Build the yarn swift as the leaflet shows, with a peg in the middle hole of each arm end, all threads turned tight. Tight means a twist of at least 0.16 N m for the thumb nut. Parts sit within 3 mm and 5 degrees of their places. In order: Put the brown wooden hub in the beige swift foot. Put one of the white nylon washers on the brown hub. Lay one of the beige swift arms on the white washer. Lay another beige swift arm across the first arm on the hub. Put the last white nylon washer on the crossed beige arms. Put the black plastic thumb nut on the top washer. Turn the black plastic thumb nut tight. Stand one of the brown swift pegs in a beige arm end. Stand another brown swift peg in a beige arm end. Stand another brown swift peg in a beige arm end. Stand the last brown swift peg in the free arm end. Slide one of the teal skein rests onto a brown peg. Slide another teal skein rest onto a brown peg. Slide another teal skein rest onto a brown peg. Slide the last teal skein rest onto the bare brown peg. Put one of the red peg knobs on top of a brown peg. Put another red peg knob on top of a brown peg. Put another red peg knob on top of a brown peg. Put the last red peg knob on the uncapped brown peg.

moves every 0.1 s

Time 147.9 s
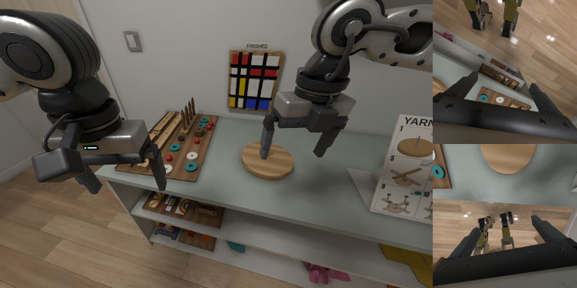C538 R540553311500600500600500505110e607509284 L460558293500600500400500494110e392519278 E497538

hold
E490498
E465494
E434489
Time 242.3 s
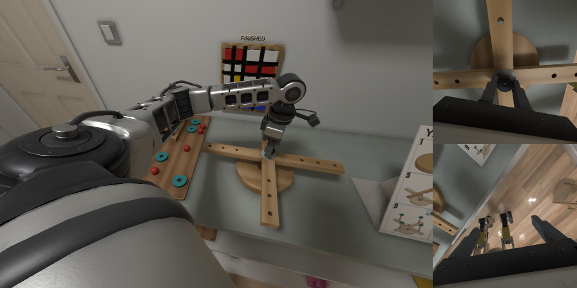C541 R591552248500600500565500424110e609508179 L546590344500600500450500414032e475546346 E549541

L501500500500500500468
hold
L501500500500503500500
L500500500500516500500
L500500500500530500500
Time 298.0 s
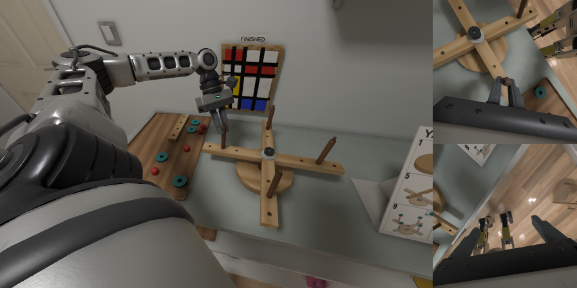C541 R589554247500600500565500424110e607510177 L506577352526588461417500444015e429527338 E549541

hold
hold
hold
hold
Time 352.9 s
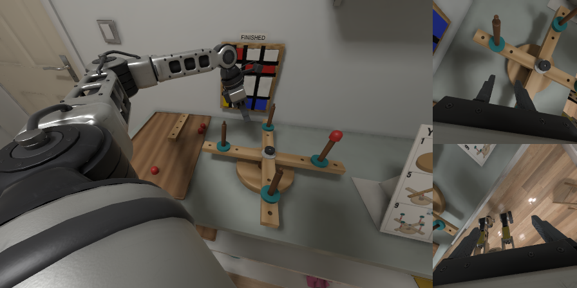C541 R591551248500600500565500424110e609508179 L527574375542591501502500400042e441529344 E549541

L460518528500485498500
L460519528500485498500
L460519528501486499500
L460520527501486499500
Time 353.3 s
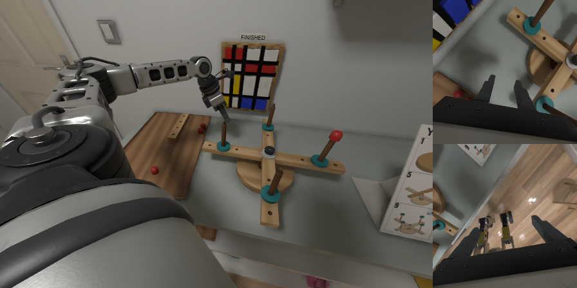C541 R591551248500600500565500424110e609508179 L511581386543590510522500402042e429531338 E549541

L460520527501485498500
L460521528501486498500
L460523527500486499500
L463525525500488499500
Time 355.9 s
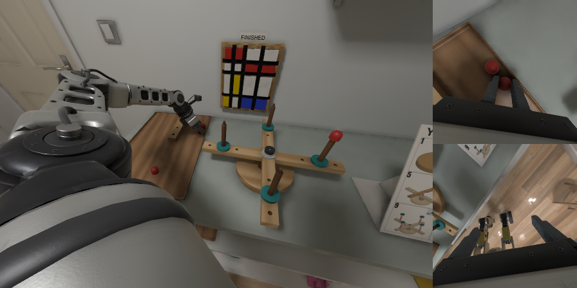C541 R591551248500600500565500424110e609508179 L483612405541588523549500413026e426534336 E549541

hold
L500499500
L500493500
L500485498500501500500
L499476490500502500500
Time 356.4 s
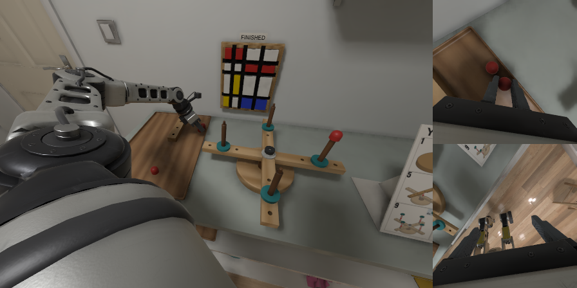C541 R591551248500600500565500424110e609508179 L482608404541588523548500412026e425533335 E549541

L499471479500504500500
L498470468500510500500
L497472459499515500500e474493478
Re501502500 L497476454499518500500e476497476
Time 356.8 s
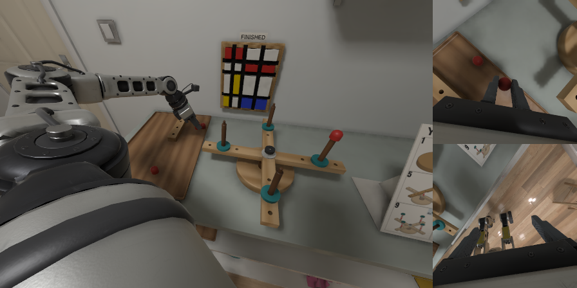C541 R591551248500600500565500424110e609507179 L481594389544588516533501406026e414529327 E549541

L497480452499519500500
L498483453499519499500
L498485453499519500500
L501486455499518500500
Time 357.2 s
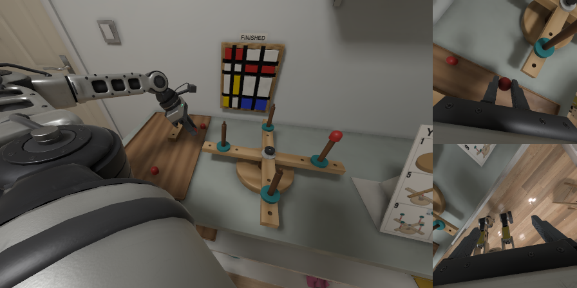C541 R591551248500600500565500424110e609508179 L480587369547588503506501400026e405528317 E549541

L504486457499517500500
L509485458499518500500
L515484458499518500500
L520483459500518500500
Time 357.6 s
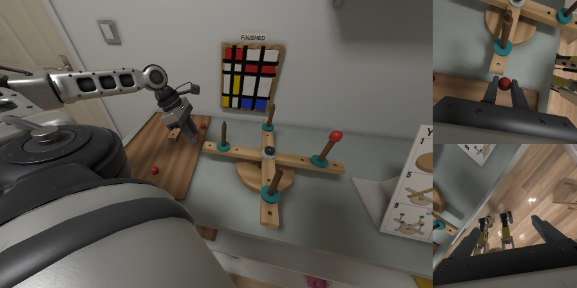C541 R591551248500600500565500424110e609508179 L485580350545589491479500402026e402527312 E549541

L523483460500519500500e504503507
L527483462499519499500e508507514
L530483464499519499500
L531483466499519500500
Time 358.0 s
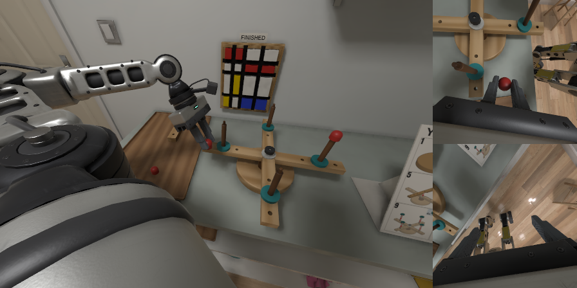C541 R591551248500600500565500424110e609508179 L497573334541588478452500412026e406528318 E549541

L533483467499518500500
L535484469500518500500
L536484471500519500500
L537484472500519500500
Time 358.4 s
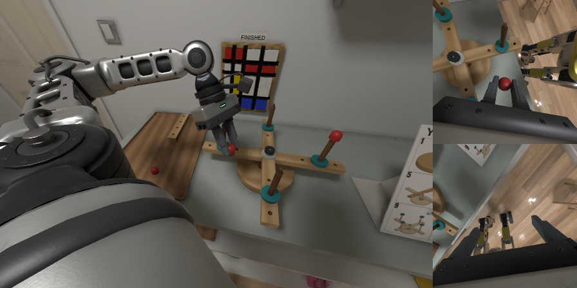C541 R591551248500600500565500424110e609508179 L512565320533589467429500430026e421529333 E549541

L538484473500517499500
L538484475500513499500
L536485477500509500500e548494520
L528489484e536492512
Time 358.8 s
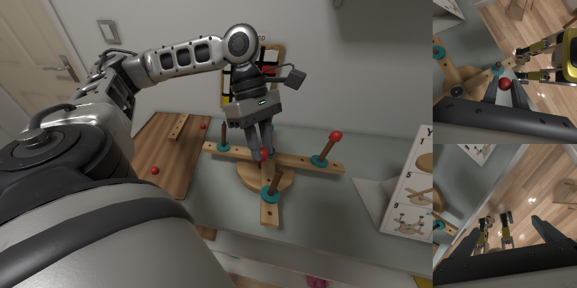C541 R591551248500600500565500424110e609508179 L528559309526589462417500444026e443528344 E549541

L517494491
L508497496499500499500
hold
hold
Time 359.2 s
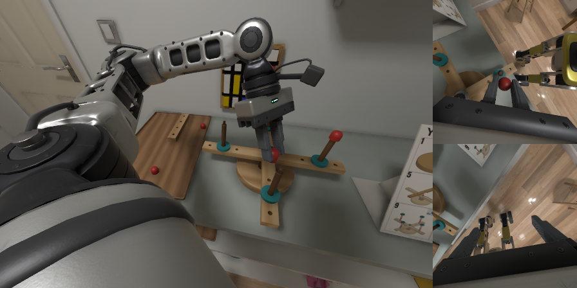C541 R591551248500600500565500424110e609508179 L532557308527588461417500444026e449526346 E549541

hold
L502501498
L506501496
L509502495
L510503495
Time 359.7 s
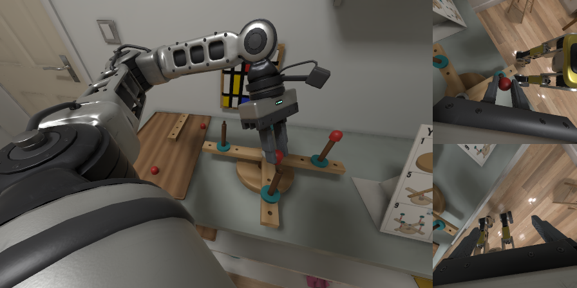C541 R591551248500600500565500424110e609508179 L534558306527588461417500444026e452526347 E549541

L509504495
L507504496
L505504497
L502504499
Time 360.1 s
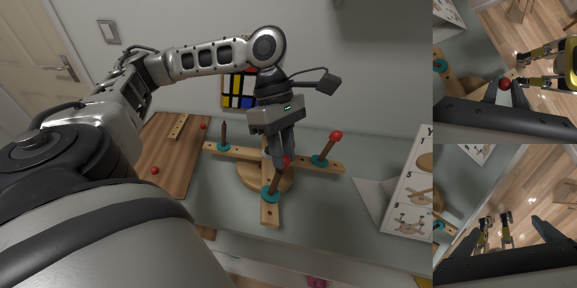C541 R590551248500600500565500424110e609508179 L537560304527588461417500443026e455527347 E549541

L501506500
L500508500
L500508499
L500507500
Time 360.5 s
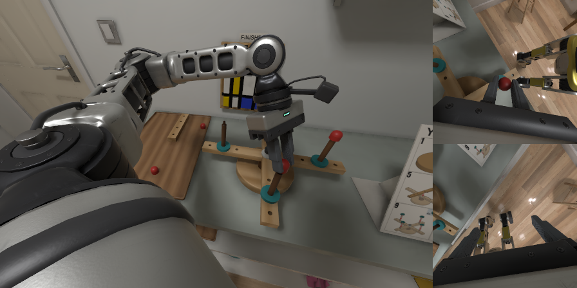C541 R590551248500600500565500424110e609508179 L537563304527588461417500444026e455528347 E549541

L500506500
L500505500
L500503500
hold
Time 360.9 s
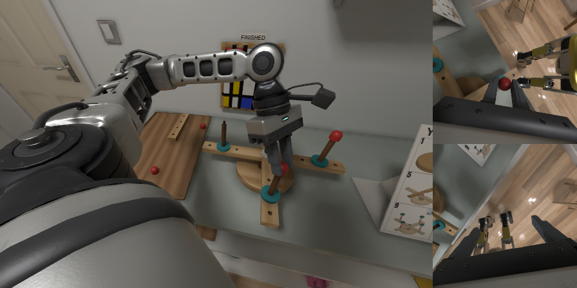C541 R591551248500600500565500424110e609508179 L537565304527588461417500444026e455529347 E549541

hold
L500500500500500500516
hold
hold
